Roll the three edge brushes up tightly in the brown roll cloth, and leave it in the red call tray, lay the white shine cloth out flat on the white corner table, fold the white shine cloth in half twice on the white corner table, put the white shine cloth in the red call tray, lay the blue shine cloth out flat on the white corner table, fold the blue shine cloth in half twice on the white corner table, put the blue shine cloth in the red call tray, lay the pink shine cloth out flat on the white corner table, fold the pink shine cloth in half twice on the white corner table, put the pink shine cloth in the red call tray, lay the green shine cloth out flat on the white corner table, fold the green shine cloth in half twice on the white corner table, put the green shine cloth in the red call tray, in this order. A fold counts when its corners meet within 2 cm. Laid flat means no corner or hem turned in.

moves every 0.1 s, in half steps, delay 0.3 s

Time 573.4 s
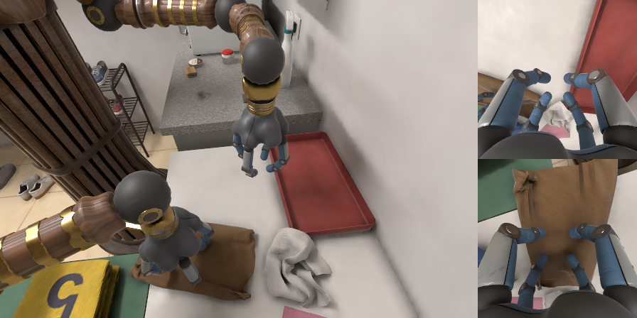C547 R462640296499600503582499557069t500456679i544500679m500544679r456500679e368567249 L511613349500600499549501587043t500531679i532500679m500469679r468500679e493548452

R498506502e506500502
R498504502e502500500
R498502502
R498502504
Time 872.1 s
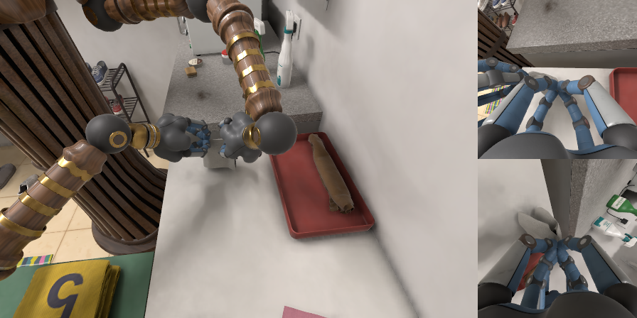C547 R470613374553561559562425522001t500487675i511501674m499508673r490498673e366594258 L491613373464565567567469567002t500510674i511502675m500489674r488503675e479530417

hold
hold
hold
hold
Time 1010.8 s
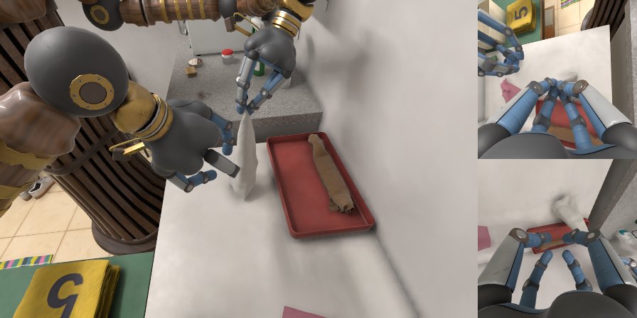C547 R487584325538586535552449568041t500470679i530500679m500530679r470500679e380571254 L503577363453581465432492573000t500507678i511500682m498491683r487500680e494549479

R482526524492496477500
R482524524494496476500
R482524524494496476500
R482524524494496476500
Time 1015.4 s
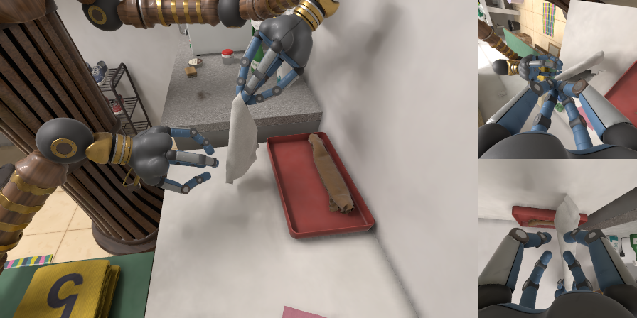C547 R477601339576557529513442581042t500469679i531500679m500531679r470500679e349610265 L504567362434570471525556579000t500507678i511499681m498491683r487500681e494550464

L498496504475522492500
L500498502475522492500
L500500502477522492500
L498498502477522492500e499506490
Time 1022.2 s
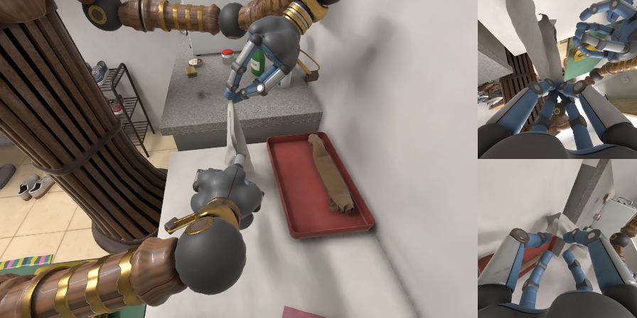C547 R495604329497556583539424552040t500470679i530500679m500530679r470500679e394583264 L497567362432567470556521420000t500506678i511498681m497491683r487501681e493557465

R517508515505490518500e563486539
R515506513505492516500e557490538
R513504511503494514500
R509504509503494510500
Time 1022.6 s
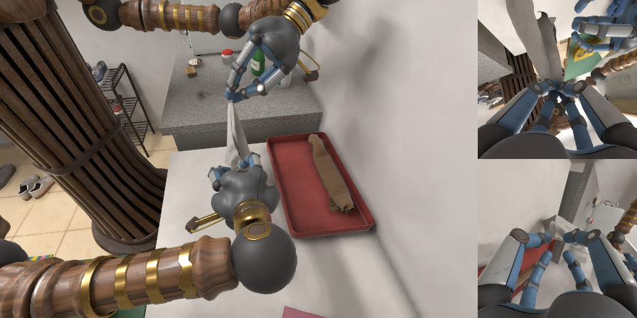C547 R499606331482550585546428552040t500470679i530500679m500530679r470500679e407580271 L497567362432567470556521420000t500506678i511498681m497491683r487501681e493557465

R505500508502496506500
hold
R498498504
hold
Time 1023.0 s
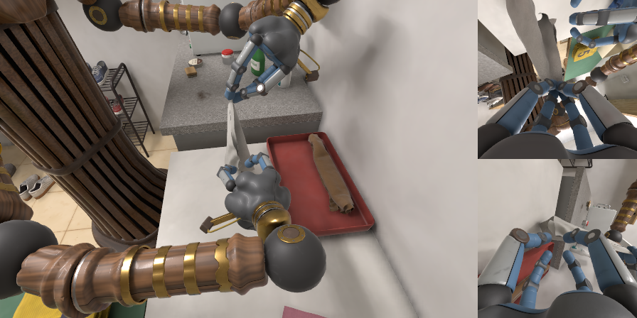C547 R501607333475545585550430552040t500470679i530500679m500530679r470500679e414578276 L497567362432567470556521420000t500506678i511498681m497491683r487501681e493557465

hold
hold
hold
hold
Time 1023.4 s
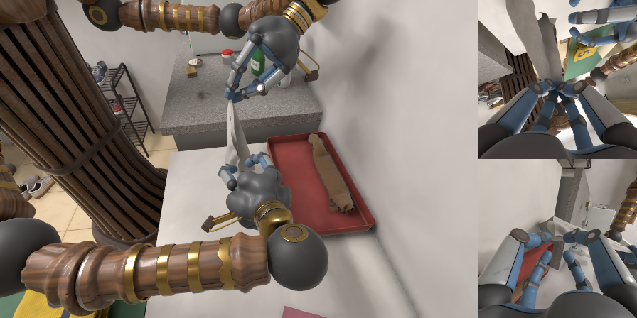C547 R501607333475546585550430552040t500470679i530500679m500530679r470500679e414578276 L497566362432567470556521420000t500506678i511498681m497491683r487501681e493557465

R496500502500502502500t500505500i495500500m500494500r506500500
R496504504500506504500
R495506508500508506500t500505500i495500500m500494500r506500500
R493506509501510508500t500503499i495500498m500495498r505500498
R491506509501512508500t500508496i488500494m500489494r511500494
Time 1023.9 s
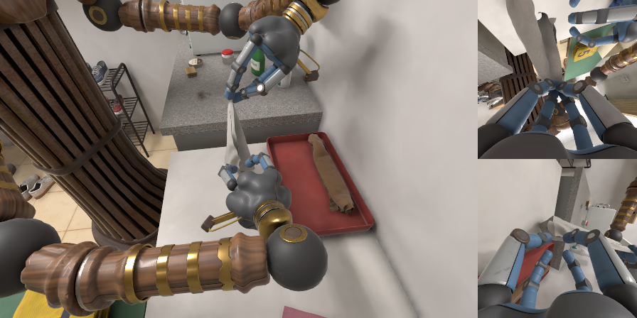C547 R501607334476545586552431551033t500474679i527500679m500526679r473500679e413579276 L497567362432567470556521420000t500506678i511498681m497491683r487501681e493557465

R491508511500512506500t500502499i497500498m500497498r504500498
R493508511500510506500t500504499i494500498m500494498r506500498
R495506510502510506500t500505498i493500497m500492497r508500497
R493506513502508506500t500506497i492500496m500491496r509500496
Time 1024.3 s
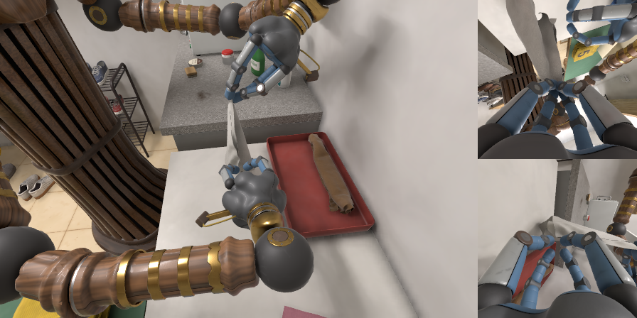C547 R500609336480544588560434546018t500481676i518500675m500518675r482500675e409583274 L497566362432567470556521420000t500506678i511498681m497491683r487501681e493557465

R493504513500506504500t500495503i507500504m500507504r493500504
R495502514t500493504
R497502516e506498506
R497500518e508496505
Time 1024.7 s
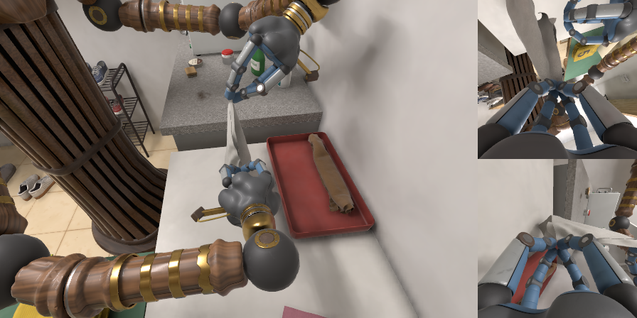C547 R499611338484542589565436542010t500484675i514500674m500513674r487500674e405586273 L497567362432567470556521420000t500506678i511498681m497491683r487501681e493557465

R496498520
R496500520r499500500
R496500520
R496498520
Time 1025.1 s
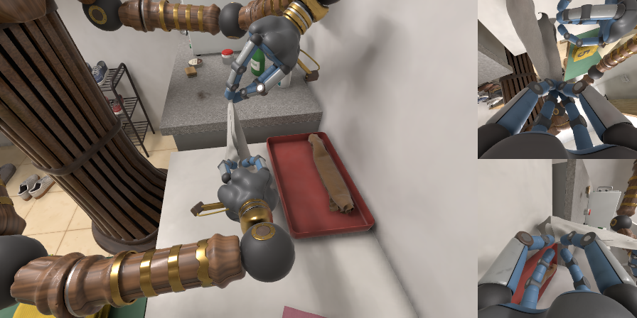C547 R499611341484542589565436542025t500478679i522500679m500522679r478500679e405586273 L497567362432567470556521420000t500506678i511498681m497491683r487501681e493557465

R497498518
R497500514
R497500510
hold
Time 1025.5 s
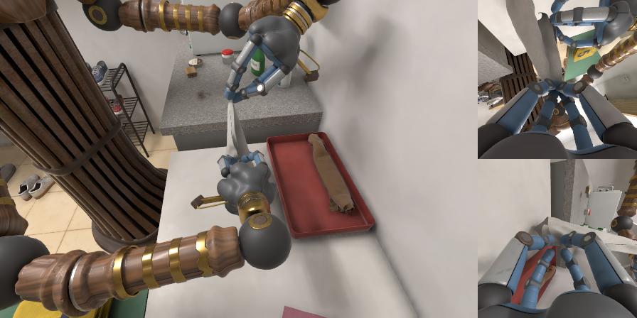C547 R498611345484542589565436542025t500477679i523500679m500522679r477500679e405588273 L497566362432567470556521420000t500506678i511498681m497491683r487501681e493557465

hold
hold
hold
hold
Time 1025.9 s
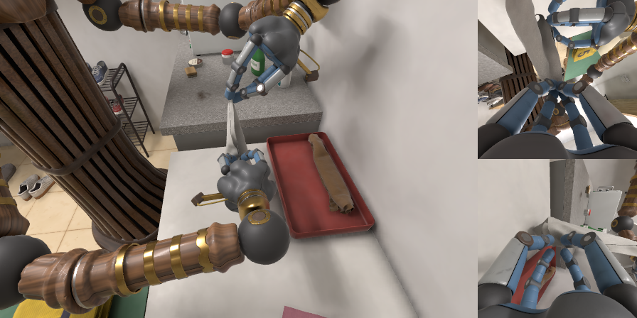C547 R498612346484542589565436541025t500477679i523500679m500522679r477500679e405588274 L497566362432567470556521420000t500506678i511498681m497491683r487501681e493557465

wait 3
R498498504t500505500i495500500m500495500r505500500
hold
R498498506500500498500t500505500i494500500m500494500r506500500
Rt500505500i494500500m500494500r506500500
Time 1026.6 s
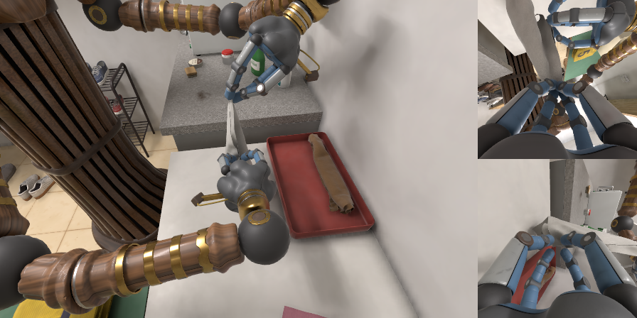C547 R498612346484542589565436541024t500478679i522500679m500522679r478500679e405588274 L497567362432567470556521420000t500506678i511498681m497491683r487501681e493557465

R496498504t500505500i494500500m500494500r506500500
Rt500506500i494500500m500494500r506500500
R498500502t500506499i494500499m500493499r506500499
Rt500506499i493500499m500493499r507500499
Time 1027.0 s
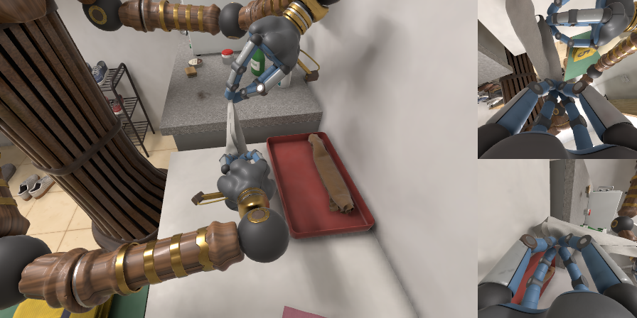C547 R498612347485542589565436541010t500485679i515500680m500515680r485500680e405589274 L497567362432567470556521420000t500506678i511498681m497491683r487501681e493557465

Rt500507499i492500499m500491500r508499499
Rt500507499i491500500m500491500r509499500
Rt500509499i490500499m500490498r511499499
Rt500509498
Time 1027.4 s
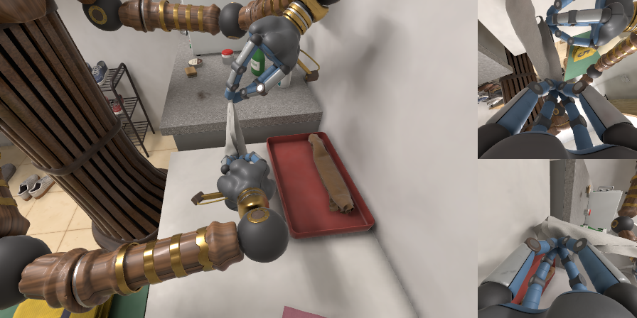C547 R498612347485542589565436541003t500489681i512500681m500511682r487501681e405589274 L497567362432567470556521420000t500506678i511498681m497491683r487501681e493557465

Rt500514492i478500490m500478489r522500490
Rt500522485i466500480m500466480r534500480
Rt500527481i458500473m500458473r542500473
Rt500527482i460500474
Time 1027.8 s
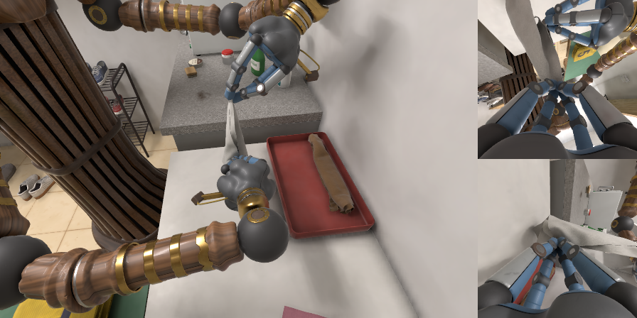C547 R498612347485542589565436541001t500490683i511500684m500511684r489500684e405589274 L497567362432567470556521420000t500506678i511498681m497491683r487501681e493557465

hold
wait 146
R498496500 L498498502504496502500
R498494496498500498500 L498500502508492503500
R497494492 L498500500510488503500
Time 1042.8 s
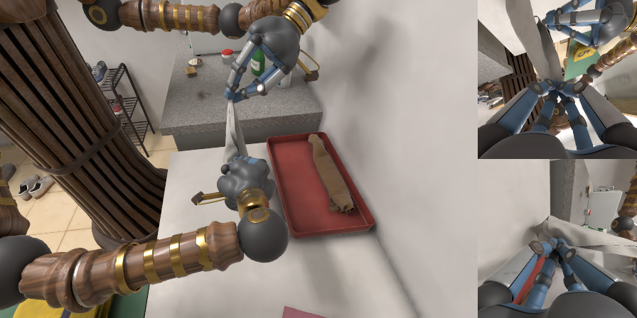C547 R498612347485542589565436541000t500490682i508500683m500510684r492500683e405589274 L497567362432567470556521420000t500506678i511498681m497491683r487501681e493557465

R499494492498502496500 L498500500512486505500
R499492490496502496500 L498502500515482507500
R497490488 L498502500517480507500
R497490488496502496500e502486494 L498502500519480507500
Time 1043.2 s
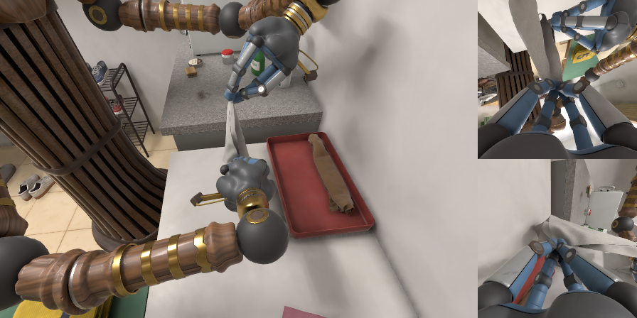C547 R498611345486544589564435542000t500490682i508500683m500510684r492500683e404588273 L497567361432567470562530427000t500506678i511498681m497491683r487501681e493557466

R499492488e497484492 L500502498519480509500
R499490486496502496500t500504497i495500498m500492497r506500498e502488496 L500502498519478509500
R499490486496502496500i498500496m500496495r503500496e502490496 L500504498521476508500
R497488486496502494500i497500496 L498502500521476508500e502488500
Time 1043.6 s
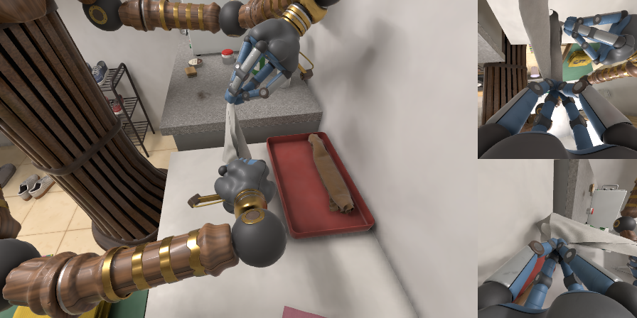C547 R498609342488546588563435543000t500490682i508500683m500510684r492500683e402585271 L498568361433567469570543442000t500506678i511499681m497491683r487501681e493556467

R499488486496502494500t500509496i492500493m500491493r509501493 L498504500521476510500
R499488486496502496500t500510495i487500492m500487492r513500492 L498502500521476508500
R499490486496502496500t500506497i492499495m500491495r508499495 L498504502521476508500
R499490486496502494500t500504497i493499496m500492495r507499496 L498504502519476509500e502488504
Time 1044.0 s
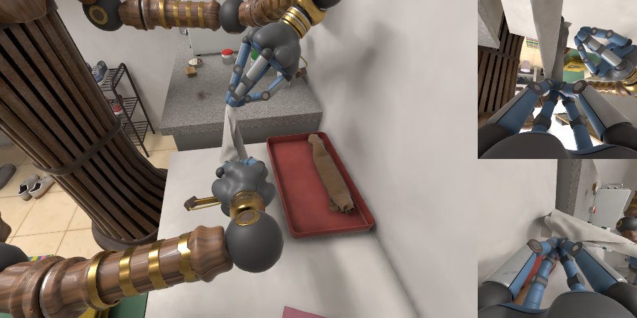C547 R498607338491550586561434544003t500490681i511501682m500512682r489501682e401583268 L498569360434567467575556464000t500506678i511499681m496491683r487501681e494554469

R499490488494502494500 L498504500519478509500
R499488488494502496500t500505497m500491495r508500495 L498504502519478507500
R499488486494504496500t500506497i491500495m500490495r509500495 L498506502517476507500
R499490486494504494500r509500495 L500506502517474509500
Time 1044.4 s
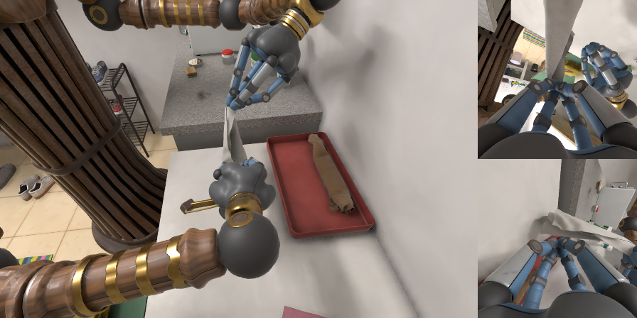C547 R499606335494553585560434546002t500490680i511501681m500512682r489501682e399582267 L498570360435568466575565487000t500506678i511498681m496491683r487501681e494552471

R499488486493504493500t500506497 L498506502517472509500e499494516
R501486486493504493500 L498508502517470507500
R501486484491504493500m500490494 L498508502517470507500
R501486484491504493500t500505497i492500495 L498510504517468509500
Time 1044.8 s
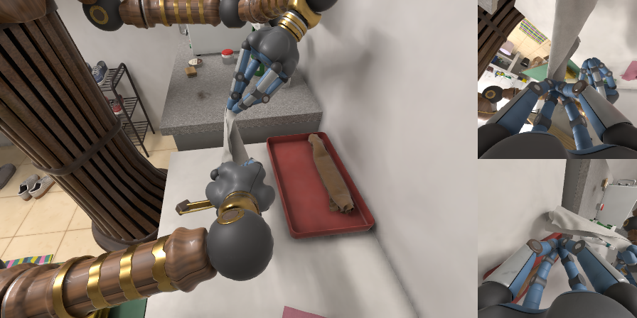C547 R499604331499557582558434547002t500491680i511501681m500512682r489501681e397579264 L498572359438569463571569510000t500506678i511498681m496491683r487501681e494551474

R501486484491506493500 L498508502517468509500
R499488486491506493500r508500495 L498508502515468507500e500490520
R499486486491506493500m499490495 L496510502515470507500e498484524
R501486486491506493500e493484491 L498510504515470507500e495490518
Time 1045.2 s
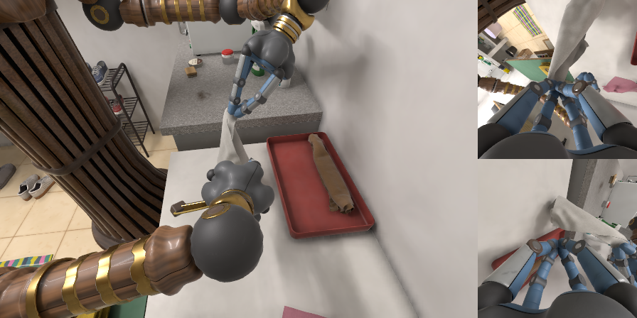C547 R500601327505562578556433549002t500491680i511502681m500512681r489501681e394577262 L498574359443571458561570536000t500506678i511498681m496491683r487501681e493550480

R501486488493504493500t500504497i492500496r508501496e495482492 L498506504514470505500e497492516
R501488488494504494500m500491495r508500496 L498506502512474505500
R499492488494504494500i493501496 L498508502510476505500
R499492490494504494500 L498508502510478505500
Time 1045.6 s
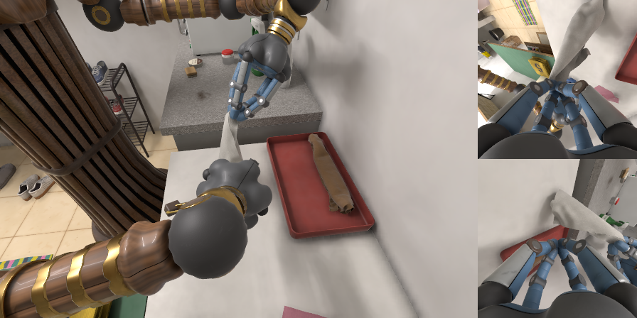C547 R501599323512566574555433551002t500491679i511502681m500512681r489502681e391574259 L498577359450573454547568557000t500506678i510498681m496491683r487501681e493547486

R500490494494504494500 L498506502508482503500e499488508
R500492496 L498502502506486502500
R498494496498502498500i493500496r507500496 L498500504504490502500
L498502504502494502500
